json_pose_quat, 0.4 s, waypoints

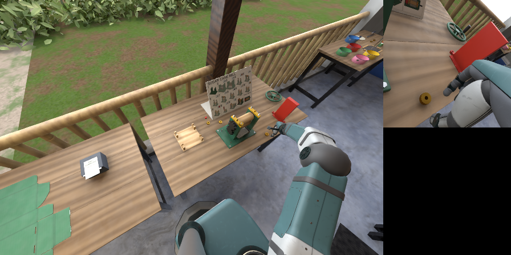R 689 352 844, -1 0 -100, 88 47 -1, 23, tips 15 20 124, 15 73 126, 7 43 74. Base. Head 60 57. Camera -25 233 1628, 27 47 -84, 86 -50 0
{"arm": {"position": [0.689, 0.352, 0.844], "rotation": [0.002, -0.515, -0.857, 0.003], "gripper": 0.023, "thumb": [0.015, 0.020, 0.124], "index": [0.015, 0.073, 0.126], "middle": [0.007, 0.043, 0.074]}, "base": [0.000, 0.000, 0.000], "head": [1.045, 0.999]}

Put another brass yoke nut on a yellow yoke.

{"arm": {"position": [0.708, 0.377, 0.784], "rotation": [0.002, -0.509, -0.861, 0.000], "index": [0.015, 0.074, 0.126], "middle": [0.006, 0.043, 0.073]}, "head": [1.044, 0.999]}
